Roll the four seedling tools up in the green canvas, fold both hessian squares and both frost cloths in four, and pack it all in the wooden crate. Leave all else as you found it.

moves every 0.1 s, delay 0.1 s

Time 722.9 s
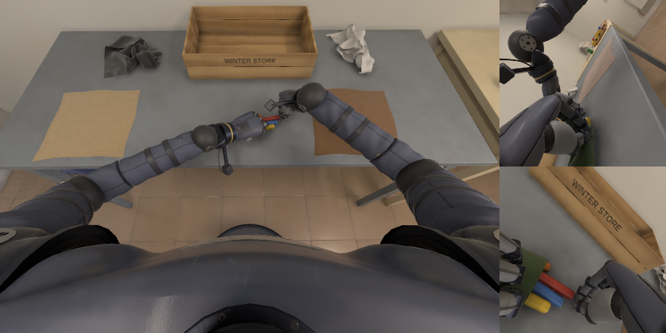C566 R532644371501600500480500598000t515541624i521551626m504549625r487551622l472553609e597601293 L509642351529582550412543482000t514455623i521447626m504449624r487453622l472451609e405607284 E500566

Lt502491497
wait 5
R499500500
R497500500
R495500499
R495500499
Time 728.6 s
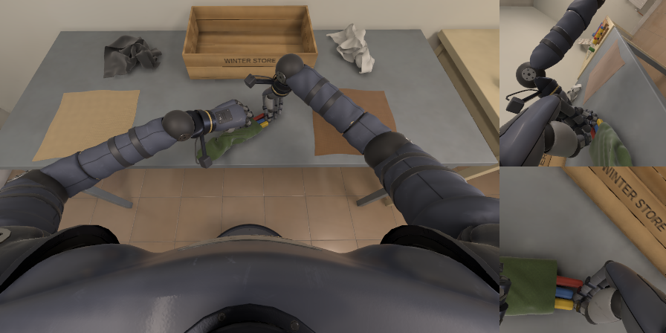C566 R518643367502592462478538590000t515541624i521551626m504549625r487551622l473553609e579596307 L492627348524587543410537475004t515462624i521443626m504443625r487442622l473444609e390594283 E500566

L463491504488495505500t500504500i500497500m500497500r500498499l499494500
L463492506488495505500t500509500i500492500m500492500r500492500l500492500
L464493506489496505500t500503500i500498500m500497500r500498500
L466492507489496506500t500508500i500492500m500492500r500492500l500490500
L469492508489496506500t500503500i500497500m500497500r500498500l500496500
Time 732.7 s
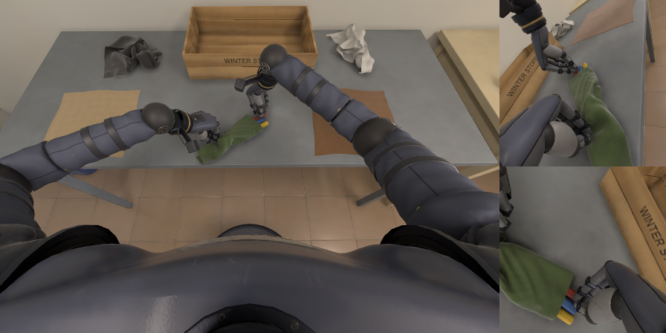C566 R510640370522593469446538576000t515541624i521551626m504549625r487551622l473553609e571591313 L469641342500600500427501432000t514458624i520451625m504450624r487453622l472451609e384585283 E500566

hold
hold
Rt501504499
L500504499
hold
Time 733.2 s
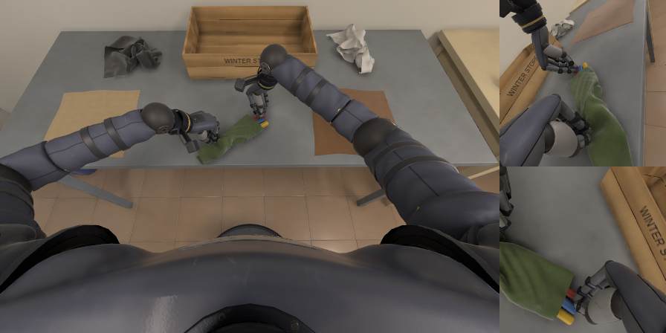C566 R510640369522593469446538576000t515541624i521551626m504549625r487551622l473553609e571592313 L469642342500600500427500432000t514458624i521451625m504450624r487453622l472451609e384585283 E500566

hold
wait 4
R501501501t500503499 L499503500
R501502502 L499502500
R502502502i500498499
R503502502
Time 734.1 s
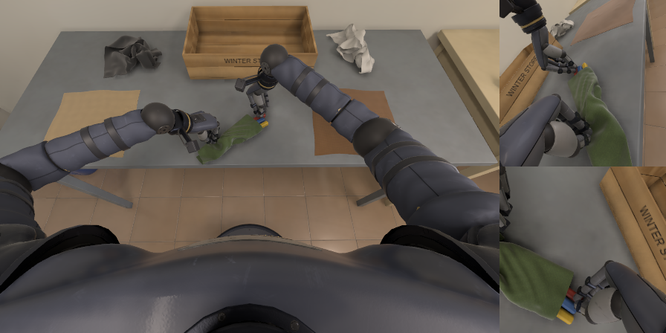C566 R510640370522593469446538576000t514541624i521550625m504549625r487551622l473553609e571591313 L469641342500600500427500432000t514458624i521451625m504450624r487453622l472451609e384585283 E500566

R504502503
R505502503
R506501503
R506501504
R506502505
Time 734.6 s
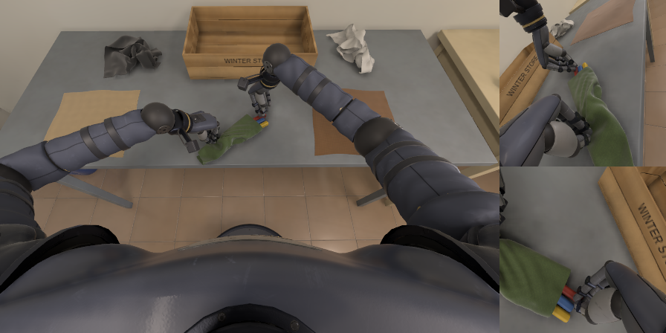C566 R512640371522593469446538576000t514541624i522550625m504549625r487551622l473553609e572591313 L469642342500600500427500432000t514458624i521451625m504450624r487453622l472451609e384585283 E500566

R507502505
R507501504
R507501504t501503499
R506501504i500499500
R504501503
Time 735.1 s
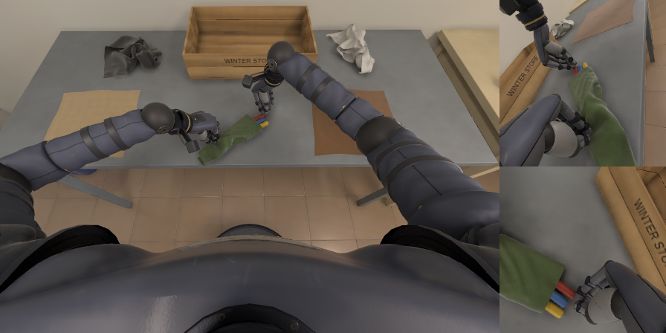C566 R515640373522593469446538576000t514541624i522550625m504549625r487551622l473553609e573591313 L469642342500600500427500432000t514458624i521451625m504450624r487453622l472451609e384585283 E500566

hold
hold
hold
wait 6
R501501501 L500501499
R501498501 L499496500t502491497i499504498m500501500r500499500l500499500
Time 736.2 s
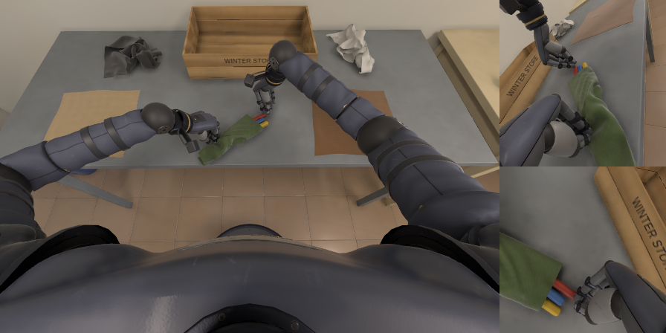C566 R516640374522593469446538576000t514540624i522550625m504549625r487551622l473553609e573590313 L469641342500600500427500432000t514458624i521451625m504450624r487453622l472451609e384585283 E500566

R501494500 L499490500t502496499i500500499m500498501r500495500l500496500
R500492500 L499486501t501506500i500491501m500491501r500490500l500490500
R500491499 L498485501t501505501i500493501m500494501l500493500
R500493499 L498488501500499500500t501510501i500488501m500491500r501492499l500489500
R500497499 L499492501500497500500t500504500i500497499m500497500r500495500l500495500
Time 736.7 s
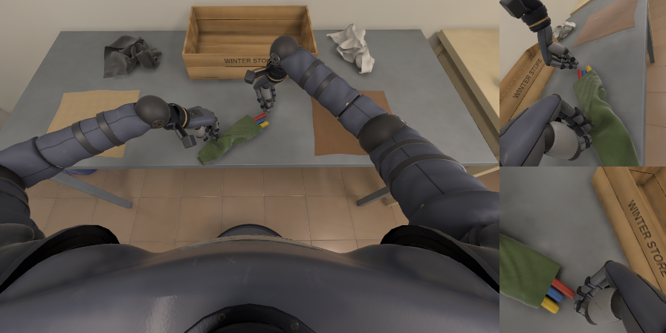C566 R516637373522593469446538576000t515541624i522551626m504549625r487551622l473553609e574589313 L468635342500600500427500431008t515464624i521441626m504442625r487443621l472441609e382583284 E500566

R499498499 L500494502499495500500t500508500i500494499m500493500r500492500l500492500
R500498498 L500495502499492500500t500503500i500499499m500498500r500496500l500497500
R500498498 L500495502499490500500t500507500i500494500m500494500r500493500l500493500
R500499497 L499495501499489500500t500503500i500497500m500497500r500497500l500496500
R499499497 L499496502498486501500t500505500i500494500m500494500r500495500l500494500
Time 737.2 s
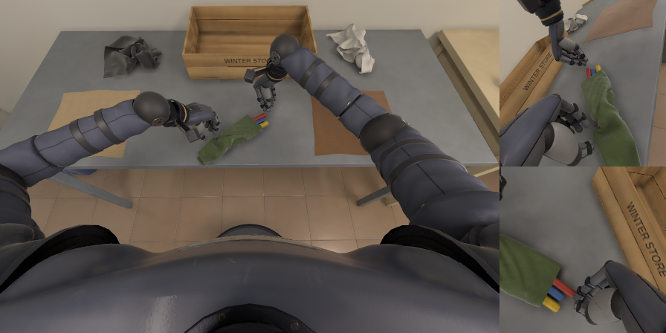C566 R516636373522593469446538576000t515541624i522551626m504549625r487551622l473553609e575589313 L468632343500600498437499422022t515472624i521435625m504435625r487434621l472432609e383583284 E500566

R499499498i499498499 L499497502498484501500m500497500l500497500
R499499498 L499497502498484500500t500504500i500496500m500496500r500496500l500496500
R499499497 L500498502498484500500t500504500i500497500m500497500r500497500
R500499497 L500498502498483501500r500497500l500498500
R500499498 L500498502498483501500t500503500i500498500m500498500r500498500l500498500
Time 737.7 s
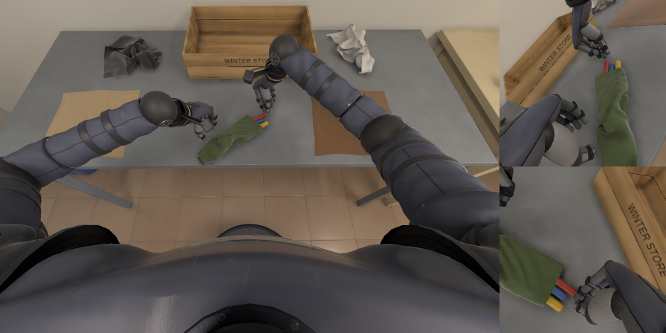C566 R515635371522593469446538576000t514541624i521551625m504549625r487551622l473553609e575590313 L467631344501600494467495406034t515478624i521429625m504429625r487428621l472426609e387588286 E500566

R499499498 L500498502498483501500r500498500
R499500498 L500499502498483501500i500498500m500498500l500498500
R499500498 L499499502498484501500m500499500e510505507
R499500497 L499499501498484501500t500501500m500499500r500499500
R499500497 L500499501498483500500
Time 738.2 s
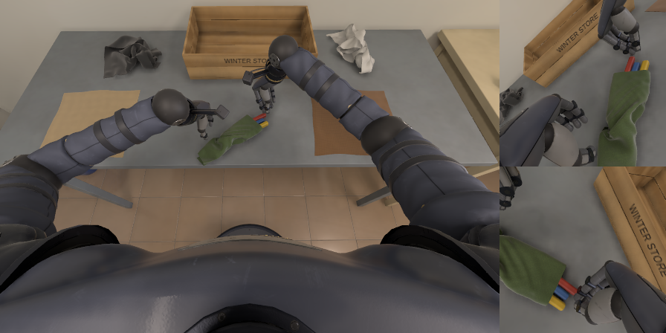C566 R515635370522593469446538576000t514541624i521551625m504549625r487551622l473553609e575590312 L467630345502600491496491400038t515479624i521426625m504427625r487426621l472424609e392591289 E500566

R499500497 L500500502498483500500
Rt501504499i500497499 L500500502498483501500
R499500498 L500500502498484501500
R499500497 L500500502498485501500
Ri499497499 L499500501499486501500
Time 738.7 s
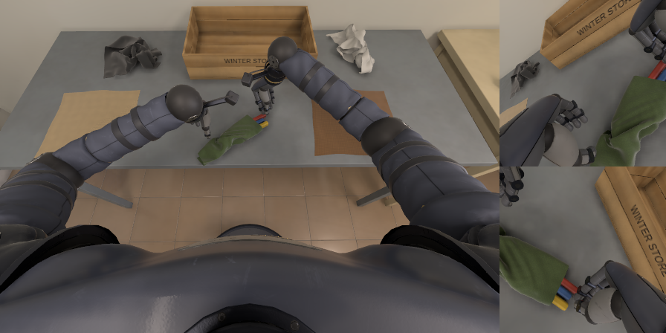C566 R514635368522593469446538576000t515541624i522551625m504549625r487551622l473553609e576591312 L467630346505599488530487406039t514480624i521426625m504426625r487426621l472424609e401596293 E500566

R500500498 L500500501499490501500
L500500500499493500500e505500505
hold
Rt501503499i500497499 L499500500500499500500
L500500500
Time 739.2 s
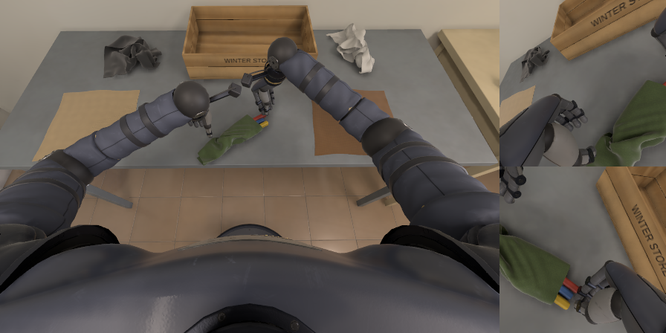C566 R514635368522593469446538576000t515541624i521551626m504549625r487551622l473553609e576591312 L467630347506599488542486410039t514480624i521426625m504426625r487426621l472424609e403596295 E500566

hold
R500499500500500501500
R500498500500501504500 L499500500
R501497499501502508500e512502495 L498500500t501499500r500502500l500501500
R502495499501503513500 L497500500499500500500t501495500i500502500m500502500
R502494499502504516500 L496500500t500497500i500503500m500503500r500503500l501503500
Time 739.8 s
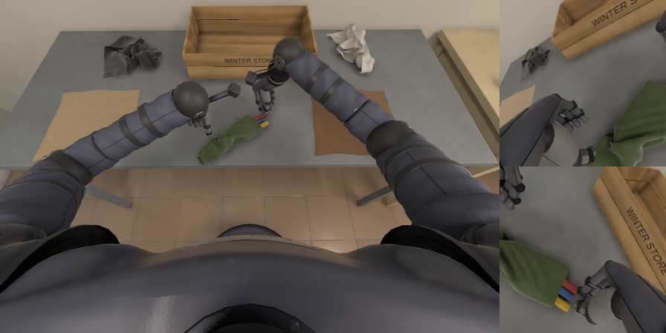C566 R514634368510595470444530577000t515541624i521551626m504549625r487551622l473553609e581592309 L466630347506599487541486410037t515478624i521427625m504427625r487427621l472424609e403596294 E500566

R501495498504504517500 L496501500499499499500t500497500i500502500m500502500
R500496497505504517500 L496502500498499499500i500502500m500503500r500502500l500503500
R499497497505504516500 L496502500497499499500t500498500m500501500
R498499497506503513500 L498503500497499499500t500493498i500504499m500502499r500503500l500503500
R494501494509502509500 L500504501496499498500t500499500i499500500m500501500
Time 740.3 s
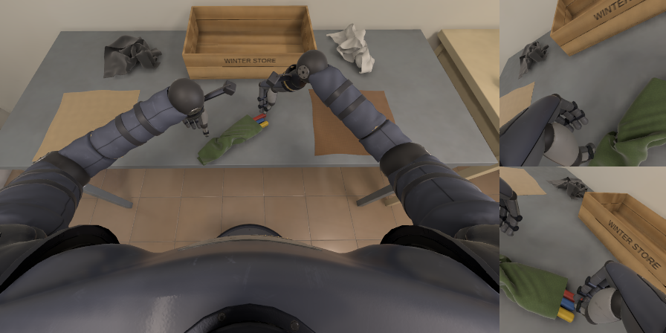C566 R512632367479595479444506583000t515541624i521551626m504549625r487551622l472553609e589600299 L464631347508598483543481412028t515474624i521431625m504430625r487430621l472429609e402596293 E500566

R490502491513502505500 L501506501495498497500t500497500i500501500m500502500r500503500l500503500
R488502489516503502500 L501507500495498497500t500501501i500501501m500502500
R487503489517503500500 L501507500495498497500t500499500i500501500m500501500r500502500l500502500
R486503489517502498500 L501508500494497497500t500495499i500503500m500502500
R486504489518502497500 L501508500494497497500t500500501i500501500m500499500r500502500l500502500
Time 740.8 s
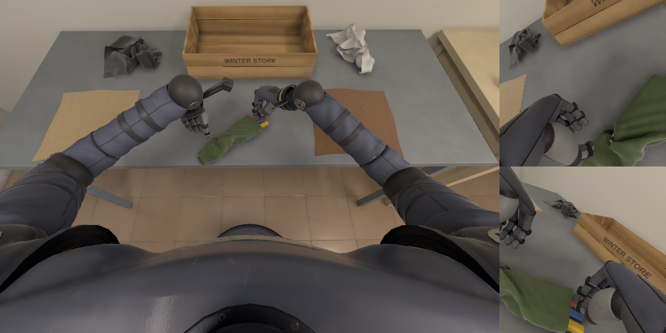C566 R507633363475597505448482583000t515541624i521551626m504549625r487551622l473553609e592606290 L465634347514596475544471415025t515472624i521432625m504432625r487434621l472432609e403597294 E500566

R487505489517503497500 L501509500495498498500t500497500i500503500m500501500l500501500
R489506490515503497500 L501510500496499498500t500501500m500503500
R492506494510501498500 L501510500498499498500t500497499m500502500
R497507498505500499500 L501510500499499499500t500501500m500502500
R499507500i500498499 L501509500
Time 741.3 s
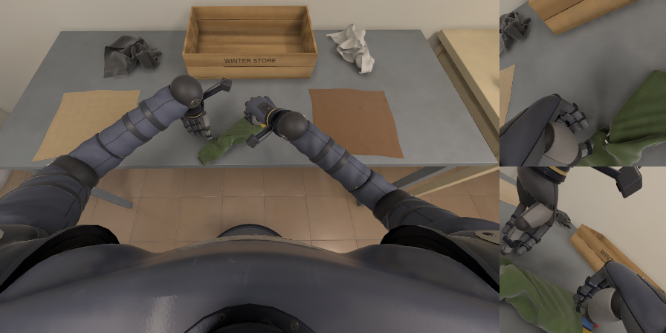C566 R501635360480593531450463578000t515541624i521551626m504549625r487551622l473553609e588615280 L466640346519593468546463419019t515469624i521435625m504435625r487435621l472433609e404599293 E500566

R500508500 L500508500
R500506500 L500505500
R500504499 L499503500
L500502500
hold
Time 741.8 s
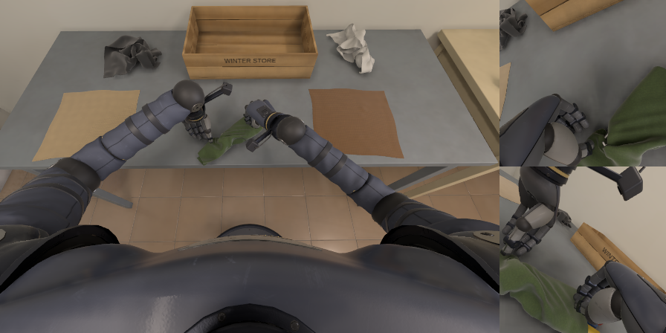C566 R501639359480593531450463578000t515541624i522551625m504549625r487551622l473553609e587616278 L466643346519593468546463420020t515470624i521435625m504436625r487435621l472433609e405600292 E500566

Ri499497499
hold
Lt500504500i500497500m500497500r500497500l500497500
R500501500 L501499498504500502500
L502499496508500505500t500505500i500497500m500497500r500497500l500497500
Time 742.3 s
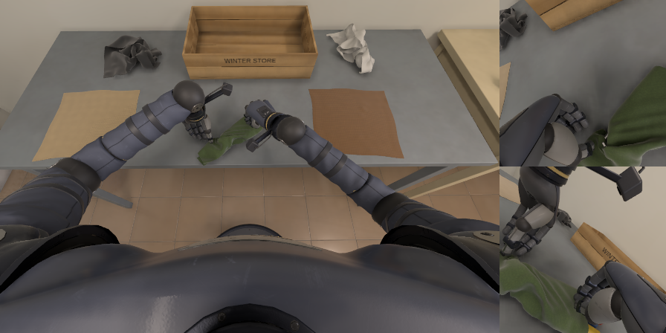C566 R501639359480593531450463578000t515541624i521551625m504549625r487551622l473553609e587616277 L466643346518594470546465419025t515473624i521433625m504433625r487433621l472431609e405600291 E500566

R500501500t501505499i500495499r500496500l500496500 L502500495509500506500t500502500m500498500
R500501500t501509497i499493498m500498499 L502501496508500505500t500500501m500499500r500502500l500502500
R500502500t502511496i499492497 L501502498t500495500i500502500m500502500r500506500l500506500
R500502500t502511496m500497499 L501502498t501491498i500504499
L501503498500500500500t501490497i500506499m500504499
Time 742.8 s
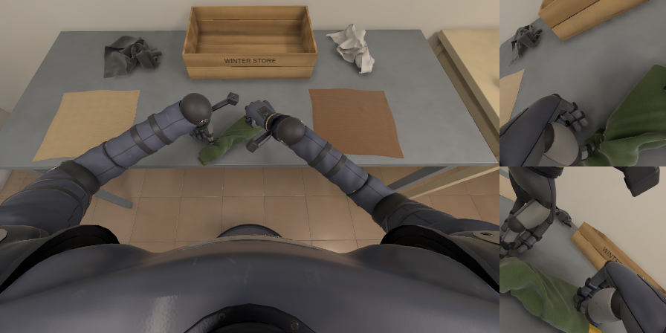C566 R501640360480593532450463578000t514543624i521550626m504549625r487547622l472549609e587616277 L466643345511597481549478415021t515470624i521434625m504433625r487437621l472435610e405601291 E500566

Lt501492498i500505499m500503499r500502500l500502500
hold
L500503500t501499500i500499500
Lt501496500i500501500m500501500r500501500l500501500
L500503499t501495499r500501500
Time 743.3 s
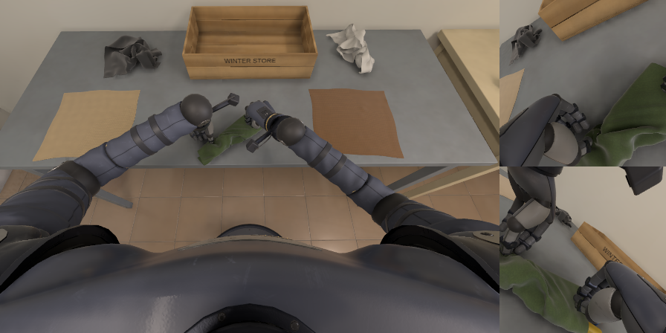C566 R501640360480593532450463578000t514543624i521550626m503549625r487547622l472549609e587616277 L467643345511597481548478415013t515465622i521438624m504437624r487439621l472437609e405601291 E500566

Li500502500m500502500r500501500l501501500
L500504500t501495499i500502500m500502500r500502500l501502500
hold
Li500502500m500501500
Lt501498500m500502500r500501500l500502500
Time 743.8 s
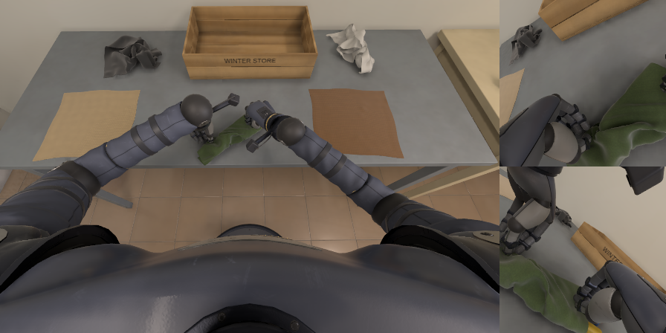C566 R501640360480593532450463578000t514543624i521550626m503549625r487547622l472549609e587616278 L467643345511597481548478415006t515461621i521441624m504439624r487441621l473439609e405601291 E500566

Lt501497500i500502500r500501500
Lr500502500
L500504499t501497500i500502500m500501500l500501500
L500505499t501496499i500502499m500502500r500502500l500502500
Li500502499r500502500
L500506499t501496499i500502499m500502500l500502500
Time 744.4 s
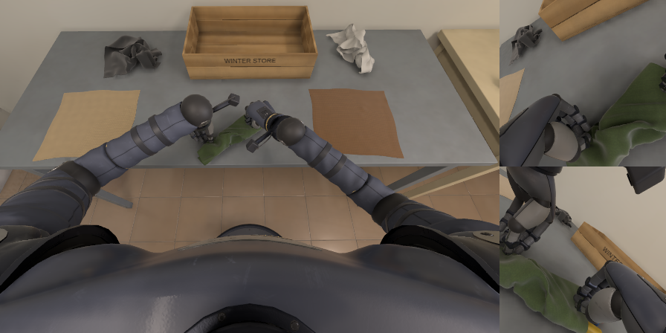C566 R501640360480593532450463578000t514543624i521550626m503549625r487547622l472549609e587616278 L467643345511598481548478415002t515459622i521443624m504441624r487443621l473441610e405601291 E500566

hold
L500506499
Lt501501501i500500501m500499501
Lm500499500
Lt501500501i500501500r500501500
L500506499t501498500i500503499m500501500l500501500
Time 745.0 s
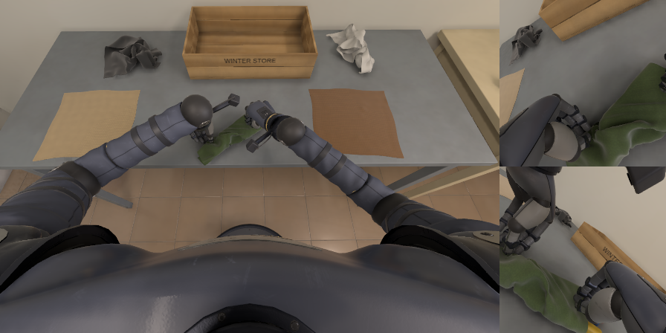C566 R501640360480593532450463578000t514543624i521550626m503549625r487547622l472549609e587616278 L467642345511598481548478415002t515459622i521442625m504442625r487445621l473443609e405601291 E500566

Lt501497499
Lt501495499i500504499m500502500r500501500
Lt501496499
Lt500499500i500502500l500501500
Lr500501500
R500501501
hold
R500501501
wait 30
Lt501498500i499503499
hold
Li500502499
Lr500501500l500501500
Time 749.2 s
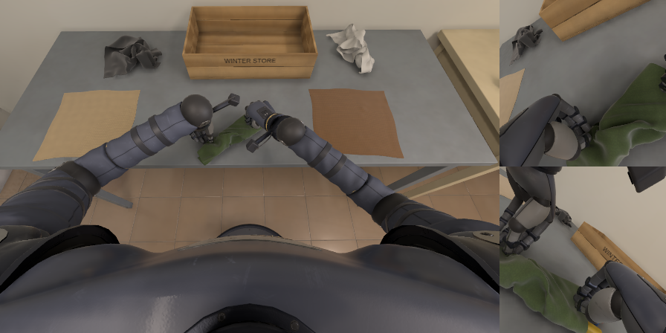C566 R501640360480593532450463578000t514543623i521551626m503549625r487547622l472549609e587616278 L467642345511598481549478415000t515459623i521444625m504444625r487448621l472446609e405601291 E500566

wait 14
L500505499
R499502501 L500503499
L499500500
R500502501 L499497500i500503500
L499495501t500496499i500503499m500501500
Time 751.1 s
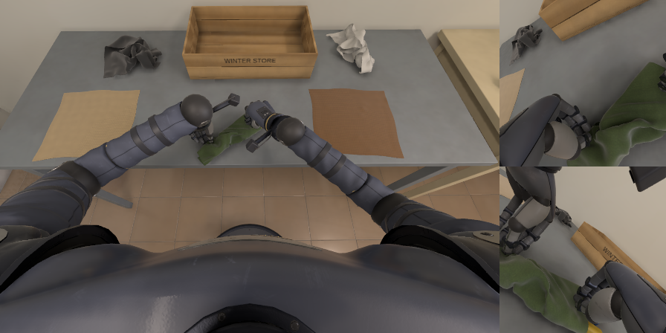C566 R501640360480593532450463578000t514543623i521551626m503549625r487547622l472549609e587616277 L467642344511597481548478415000t516458623i521444624m504444625r487448621l472446609e405601291 E500566

L499494502t500496499i500503499e498495504
L498494502t500495498i499503499m500502499
R500502500 L498494502t501495498i499504499r500501500l500501500
L498494503t500502502i500502501m500503501r500505500l500505500
L498494503
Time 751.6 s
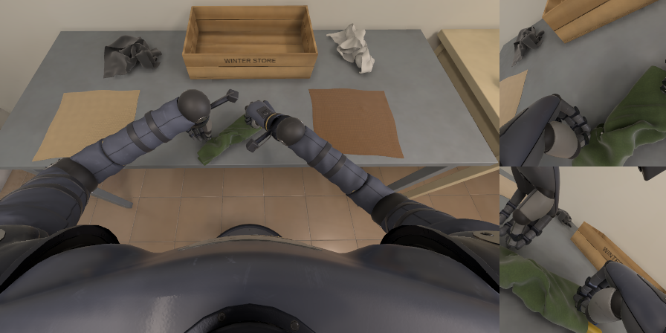C566 R501640360480593532450462578000t514543623i521551626m503549625r487547622l472549609e587616277 L466639345511597481549478415000t515456622i521445625m504446624r487449621l472447610e404599292 E500566

L498494504t500500502i500504500m500503501r500499500l500499500
L498495504t500498499i500503499m500500499r500497500
L498498502t501492497i500505498m500502499
Li500505498m500502499
Lt500497499i500503499m500501500
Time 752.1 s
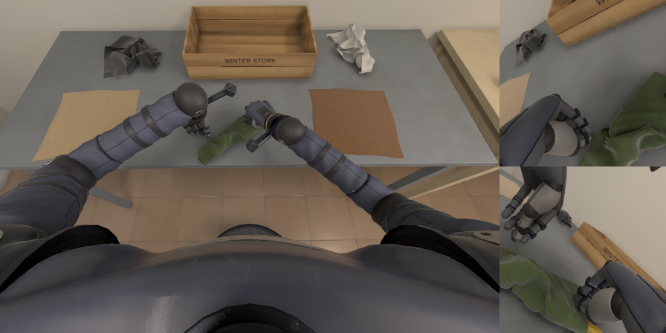C566 R501640360480593532450462578000t514543623i521551626m503549625r487547622l472549609e587616277 L465636346511597481548478415000t515457624i521447625m504449625r487449622l472447610e403598293 E500566

R500500500 Li499503499m500501500
hold
hold
hold
hold
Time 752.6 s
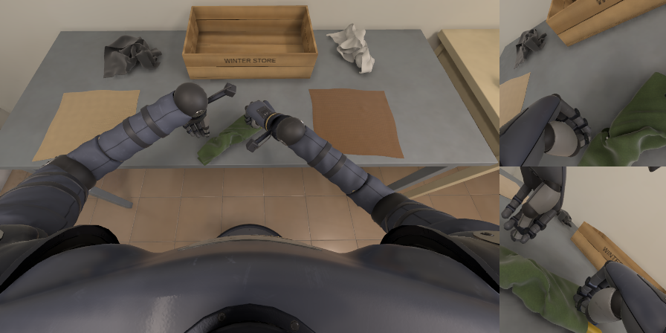C566 R501640360480593531450463578000t514543623i521551626m503549625r487547622l472549609e587616277 L465636346511597481548478415000t515457624i521447625m504449625r487449622l472447610e403598293 E500566

hold
hold
hold
hold
hold
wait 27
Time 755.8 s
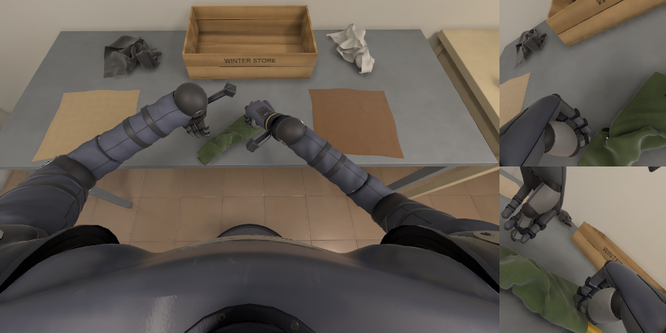C566 R501640360480593531450463578000t514543623i521551626m503549625r487547622l472549609e587616278 L465636346511597481548478415000t515457624i521447625m504449625r487449622l472447610e403598293 E500566

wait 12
R500500500500496500500 L500498500
R500499500500491500500 L500496500501501501500
R501499501501487501500 L501494500502503501500t501498500i500502500m500499500r500499500l500499500
R501498500501484501500 L501493500502503501500t500503500i500498500m500496500r500496500l500496500
R502497500500483501500 L501493500502503501500t500506500i500496499m500494500r500493500l500495500
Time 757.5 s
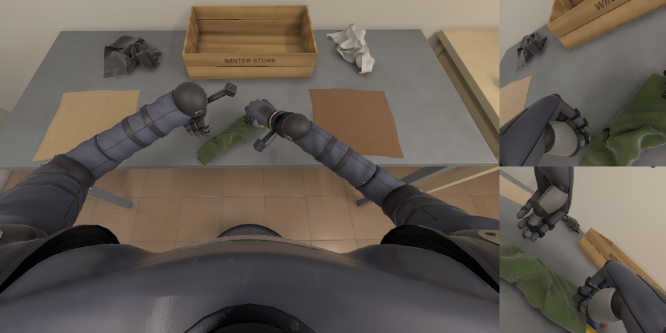C566 R501639359474592528436462567000t514543623i521551626m503549625r487547622l472549609e594609283 L465634346509598483546480414000t515458624i521447626m504448625r487448621l472445610e403598293 E500566

R502498501500483501500 L502493499502504501500t500504500m500496500r500496500
R501498500500483501500 L503494499503505502500t500505500i500495500m500496500r500495500l500495500
R501498500500482501500 L503494500504505502500t500505500i500495500m500495500r500495500l500495500
R502498501500483501500 L504493500505506502500l500495500
R503498502501485501500t502505498i499495498m501500499r500504500l500504500 L505493499506507502500t501504500i500497500m500496500r500497500l500496500
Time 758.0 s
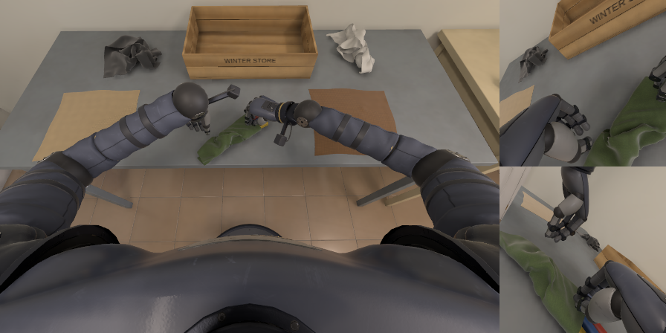C566 R501638359465592518419460542000t514543623i521551626m503549625r487547622l472549609e603591297 L466630347505599489538488408011t514466624i521440625m504440625r487439621l472437610e402596294 E500566

R501498501501487501500t501502500i500497499 L506495499507508502500t501504500i500497500m500497500r500497500l500497500
R500498500500490501500t501502499i500498499 L507496499507509502500t500504500i500496500m500496500r500496500l500496500
R499498499500494501500 L508498498508509502500t500504500i500496500m500496500r500496500l500496500
R500500500500497500500 L509499498509510503500t500504500i500496500m500496500r500496500l501496500
R500500500 L511501497510511503500t500504500i500496500m500496500r500496500l501496500
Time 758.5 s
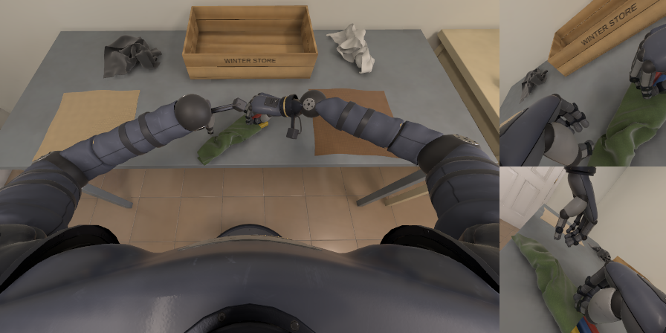C566 R502638359461591514413459529000t514542623i522551626m504550625r487551622l472553609e603588300 L470629346500600501524501403022t515471624i521435625m504434625r487434621l472432610e401596293 E500566

L513501496511512503500t500504500i500496500m500496500r500496500l500496500
R499501499 L514501494511513503500t500504500i500496500m500496500r500496500l500496500
L515501494511513502500t500504500i500496500m500496500r500496500l500496500
R500501500 L516502494511512502500t500504500i500496500m500497500r500497500l500497500e498500498
R500501500 L516502494511512502500t500504500m500497500r500497500l500497500
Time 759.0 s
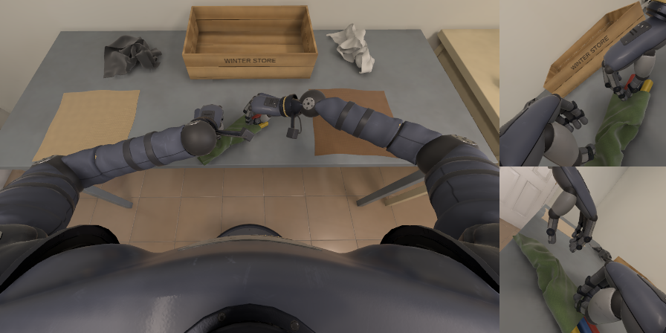C566 R502638359462591513413459529000t514542623i522551626m504550625r487551622l472553609e602589300 L478629345497597525497525403035t515478624i521428625m504428625r487427622l473425610e400597291 E500566

R500502500 L514502495509510502500
L511504495506506501500
R500501500 L508505497503503500500
R500502500t500502499 L505507499
R500502500 L503510499
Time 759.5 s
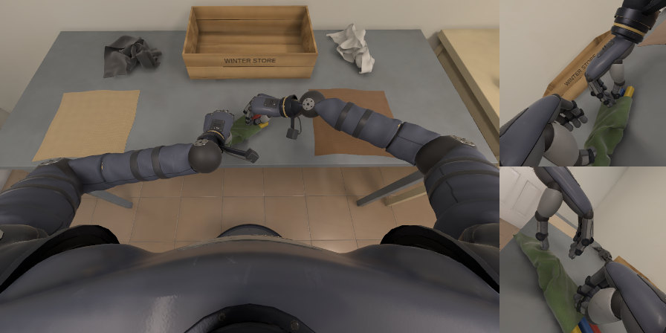C566 R501639359462591513413459529000t514542623i522551626m504550625r487551622l472553609e602589300 L484631343498594535487534407039t515481624i521427625m504426625r487425622l473423610e401598290 E500566

R500502500t501504499i500496499m500498500r500496500l500497500 L503512499
R500502500t501508497i499493498m500497499l500496500 L502512499
R500502500t501510497i499492497 L501512500
R500502500t502510497 L501510500
R500502500 L500508500
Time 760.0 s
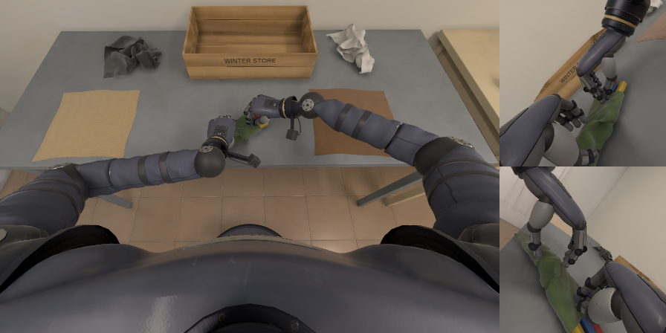C566 R501640360461591513413459529000t514544623i522551626m504549625r487547622l472549609e601590299 L485638343498594535487534407039t515481624i521427625m504426625r487425622l473423610e402601288 E500566

hold
L500501500
hold
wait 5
Lt500498500m500502500r500502500
Lt500497500m500501500r500505500l500505499
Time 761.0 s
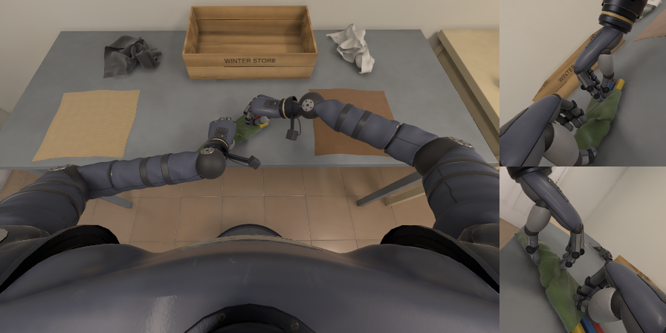C566 R501640360461591513413459529000t515544623i522551626m504549625r487547622l472549609e601590299 L485639343498594535487534407039t515481624i521427625m504426625r487425622l473423610e402601288 E500566

Lt501492499i500502500m500501500
Lt501489499i500505500m500502500r500503500l500504500
Li500505500r500502500l500502500
Lt500493499i500505500m500504500r500503500l500503500
L500501500t500495499i500504500m500504500r500504500l500504500
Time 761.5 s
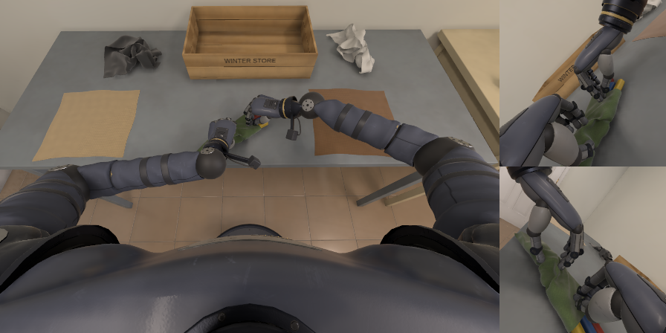C566 R501640360461591513413459529000t515544623i522551626m504549625r487547622l472549609e601590299 L485639343498594535487534407024t516469623i521431625m504429625r487431622l473429609e402601288 E500566

Lt500495499i500504499m500504499r500504500l500504500
Lt500496499i500504499m500504499r500504500l500504500
Lr500503500
Lt500498500i500502500m500502500l500502500
L500501500t500498500r500501500
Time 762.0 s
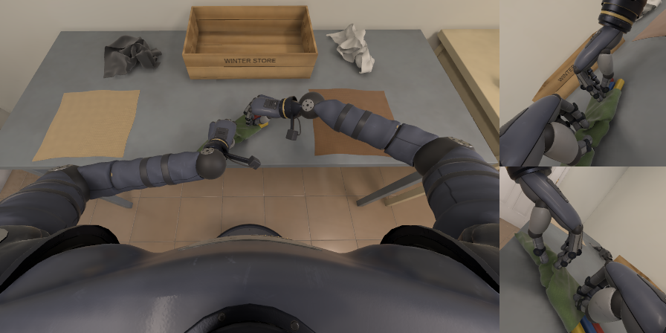C566 R501640360461591513413459529000t515544623i522551626m504549625r487547622l472549609e601590299 L485639343498594535487534407012t516463622i521437624m504435624r487437622l472435609e402601288 E500566

Lt500498500i500502500m500502500r500502500l500502500
Lt500498500i500502500m500502500l500502500
Lt500498500i500502500m500502500r500502500l500502500
Lt500498500i500502500m500502500r500502500l500502500
Lt500498500i500502500m500502500r500502500l500502500
Lt500498500i500502500m500502500r500502500l500502500
Lt500498500i500502500m500502500r500502500l500502500
Lt500498499i500502499m500502500r500502500l500502500
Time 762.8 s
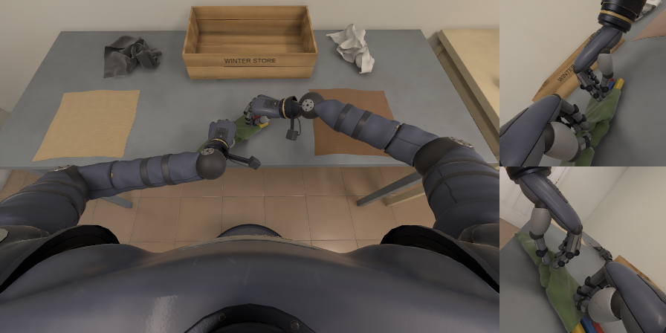C566 R501640360461591513413459529000t515545623i522551626m504549625r487547622l472549609e601590299 L485639343498594535487534407002t516458622i521442624m504440624r487442622l472440609e402602288 E500566

Lt500497499i500503499m500502500r500502500
Li500502500r500502500l500501500
Lm500501500
Li500502500m500501500l500501500
Lr500501500
Lt500497499i500503499m500501500l500501500
Lm500501500r500501500l500501500
hold
Lm500501500
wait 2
Lr500501500l501501500
L500499501
L499498501
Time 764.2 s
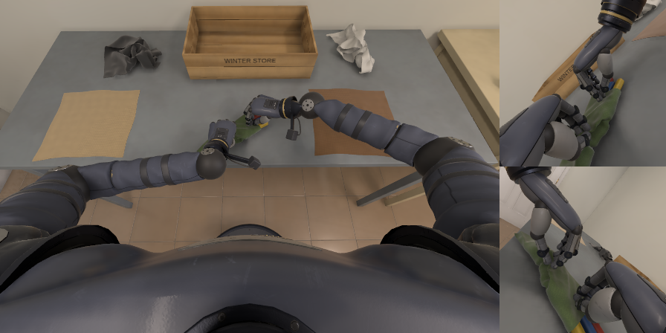C566 R501640360461591513413459529000t515545623i522551626m504549625r487547622l472549609e601590299 L485639343498594535487534407000t516457622i521443624m504443624r487446622l473444609e402601288 E500566

L498496501
L498495502e498495504
L498494502
L497495502
L497495502
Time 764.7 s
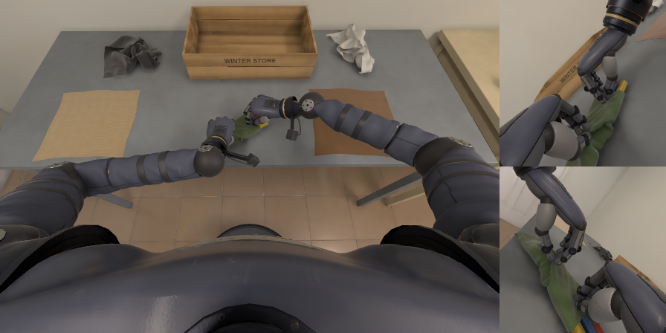C566 R501640360461591513413459529000t515545623i522551626m504549625r487547622l472549609e601590299 L484636344498594535487534407000t516457622i521443624m504443624r487446622l473444609e401600289 E500566

L498494502
L498495501
L499496501
L499497501
hold
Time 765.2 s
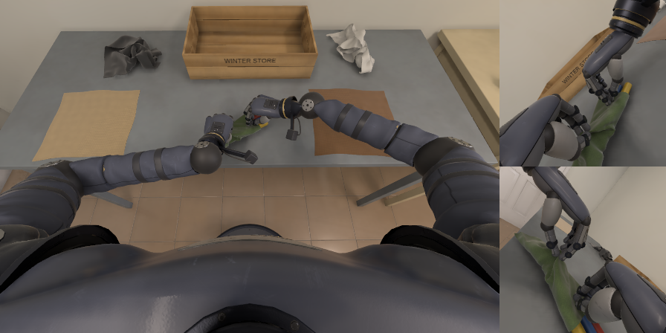C566 R501640360461591513413459529000t515545623i522551626m504549625r487547622l472549609e601590299 L483634344498594535487534407000t516457622i521443624m504443624r487446622l473444609e400599289 E500566

hold
hold
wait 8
L499500501
L498500503
L496499504
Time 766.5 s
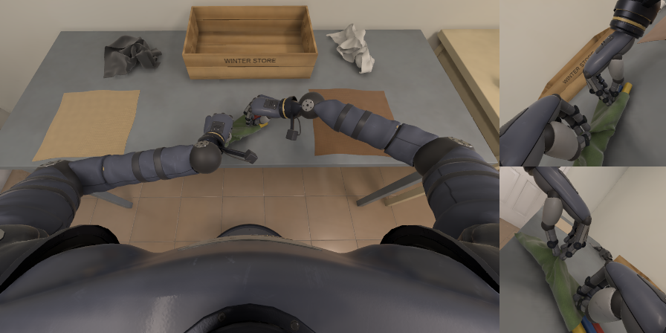C566 R501640360461591513413459529000t515545623i522551626m504549625r487547622l472549609e601590299 L483634345498594535487534407000t516457622i521443624m504443624r487446622l473444609e400598289 E500566

L495499504
L495499505
L495499505
R500502500 L495498505
L495498505
